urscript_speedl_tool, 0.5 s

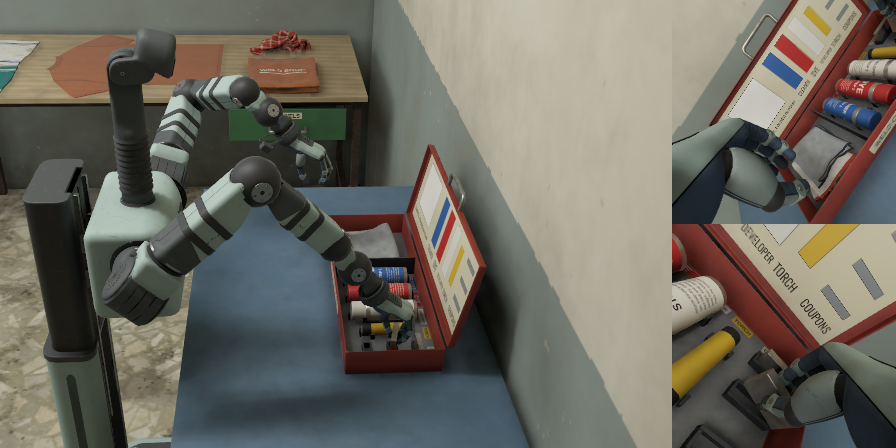R 157 1067 1322, -1 100 1, 100 1 2, 6, tips 14 29 105, 16 48 106, 4 47 105, -11 45 102. L -28 907 1709, 9 100 -1, -99 9 9, 23, tips 13 -21 104, 18 -57 105, 3 -57 105, -11 -57 103. Base. Camera 1132, 1 52 86, 100 -3 0

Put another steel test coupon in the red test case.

speedl(in_tool([-0.001, 0.000, 0.003, -0.01, -0.01, -0.11]), a=5) # right
rq_move(255) # right
set_thumb([-0.003, -0.002, 0.002]) # right
set_index([0.000, 0.000, 0.000]) # right
set_middle([0.000, 0.000, 0.000]) # right
set_ring([0.000, 0.000, 0.000]) # right
speedl(in_tool([0.000, 0.000, 0.000, 0.00, 0.00, 0.00]), a=5) # left
rq_move(182) # left
set_thumb([0.000, 0.000, 0.000]) # left
set_index([0.000, 0.000, 0.000]) # left
set_middle([0.000, 0.000, 0.000]) # left
set_ring([0.000, 0.000, 0.000]) # left
set_base([0.000, 0.000, 0.000])
